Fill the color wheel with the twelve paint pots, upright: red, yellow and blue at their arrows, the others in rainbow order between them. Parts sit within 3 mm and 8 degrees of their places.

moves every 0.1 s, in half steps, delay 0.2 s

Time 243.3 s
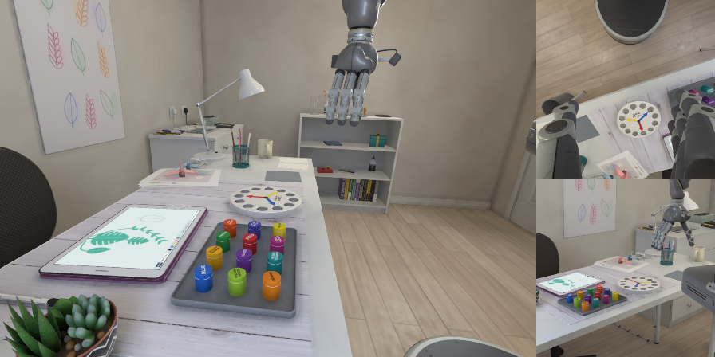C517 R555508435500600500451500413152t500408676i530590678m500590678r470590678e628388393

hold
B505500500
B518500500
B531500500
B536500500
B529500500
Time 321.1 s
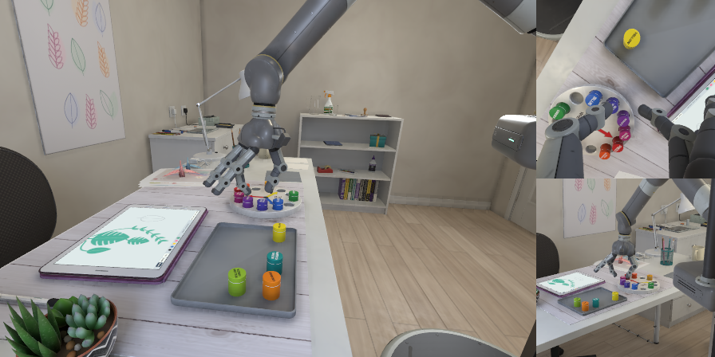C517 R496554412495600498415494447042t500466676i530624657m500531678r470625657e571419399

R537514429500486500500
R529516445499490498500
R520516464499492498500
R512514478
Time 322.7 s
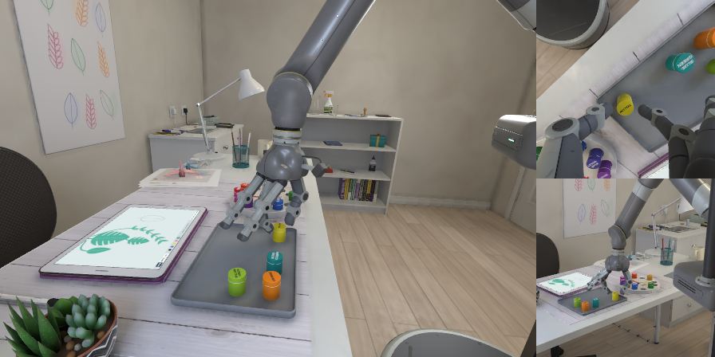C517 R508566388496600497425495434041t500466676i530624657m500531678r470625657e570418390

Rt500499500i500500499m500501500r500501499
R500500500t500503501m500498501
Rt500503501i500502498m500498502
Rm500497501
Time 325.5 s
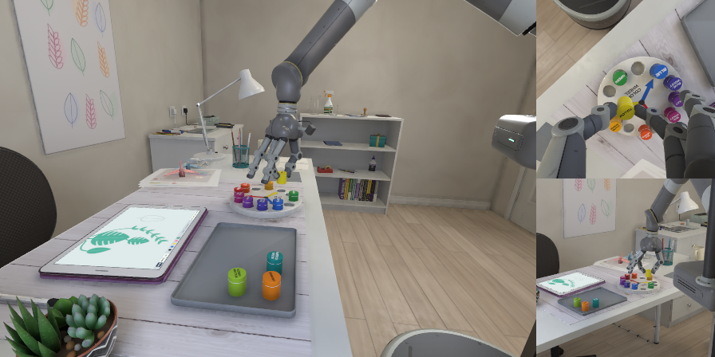C517 R512553451497600496426495433024t500475675i530596676m500522678r470600675e580418420

R502512532
R501508521
R502508509
R499504502
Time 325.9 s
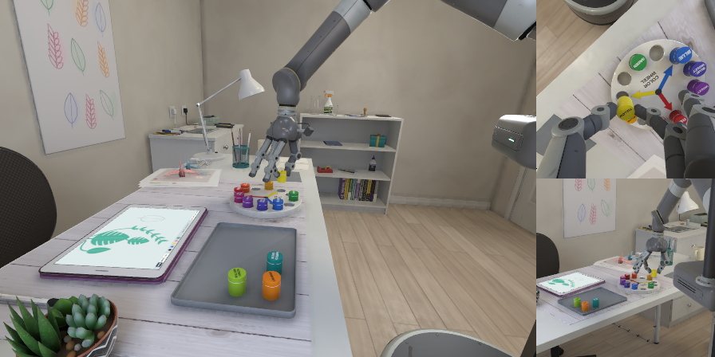C517 R512556461496600496426495433024t500475675i530595676m500522678r470600675e580423426

hold
hold
hold
R500520500
R498538499
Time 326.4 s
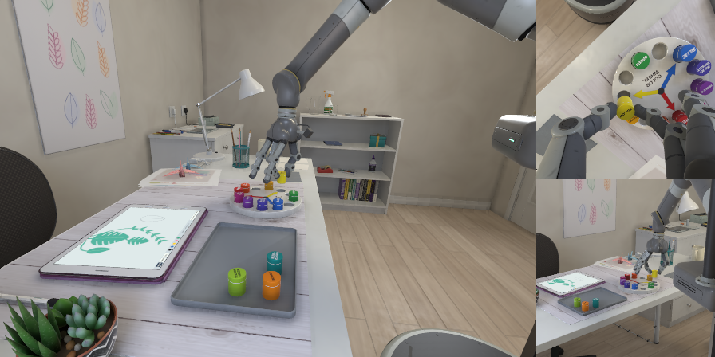C517 R512557461496600496426495433024t500475675i530595676m500522678r470600675e580424427

R498540499
R500530500
R502522501
R500516500
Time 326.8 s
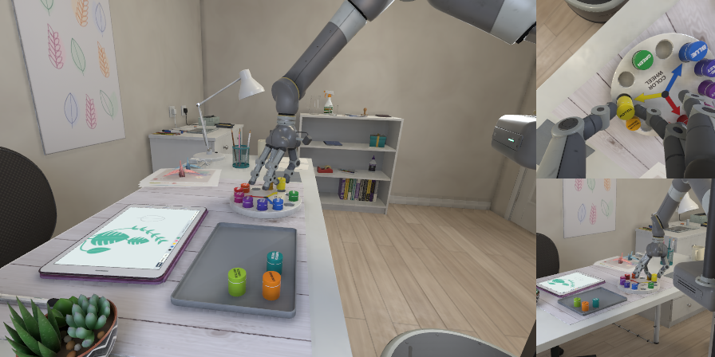C517 R512563462497600496426495433024t500475675i530595676m500522678r470600675e578428428

R500508500
hold
R500500500
hold
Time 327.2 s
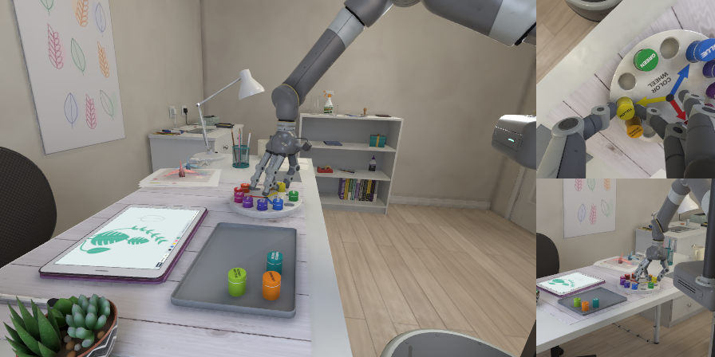C517 R512567462496600496426495433024t500475675i530595676m500522678r470600675e577430429

Rt500509497m500485495
Rt500503499m500495498
Rt500499500m500501500
Rt500498500m500502500
Rt500497500m500503500
Rt500497500
hold
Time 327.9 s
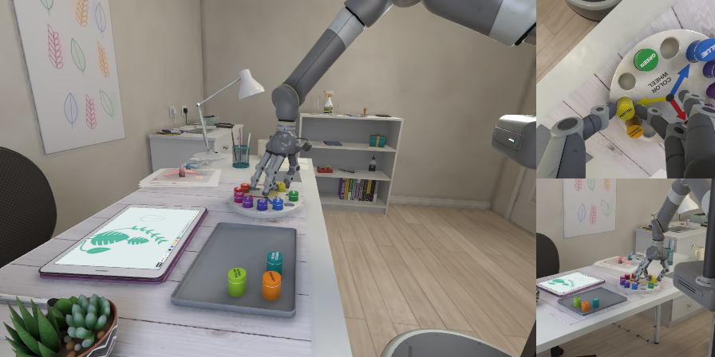C517 R512567462496600496426495433028t500473675i530595676m500524678r470600675e577430429

Rt500499500i500508496m500502500r500507496
R500498500t500496500i500517491m500505500r500514491
R500486500i500517490m500505500r500514491
R501470498t500496500i500516490r500513491
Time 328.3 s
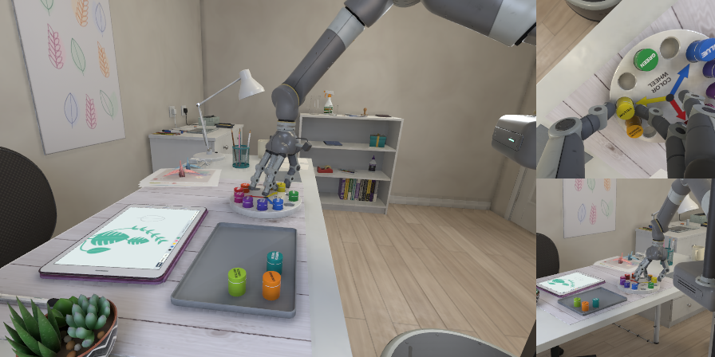C517 R512567462496600496426495433032t500471675i530596676m500526678r470601674e577430429

R498454485i500512491r500513490
R493446465500502500500i500511491r500510492
R487458432500504500500i500508493r500507494
R483476407500506500500
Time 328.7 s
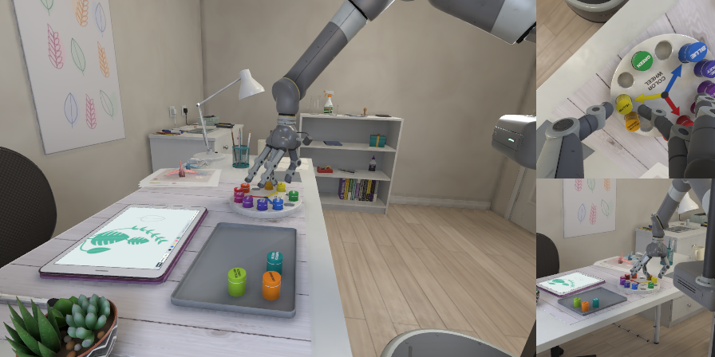C517 R512561460496600496426495433041t500467676i530616664m500531678r470618663e579426427

R480490396500506500500
R478496393500506500500r500501499
R480500394
R480500394500504500500
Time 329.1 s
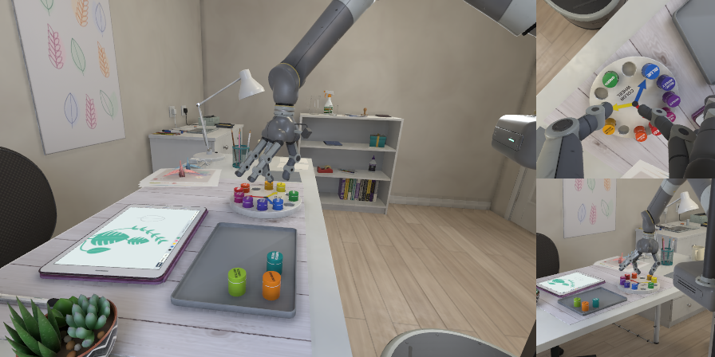C517 R508555442495600497423494436042t500466676i530624658m500531678r470624658e578418417

R480500394498506499500
R480498396498506499500r500502498
R480500396500506500500e484498434
R478500393500506500500
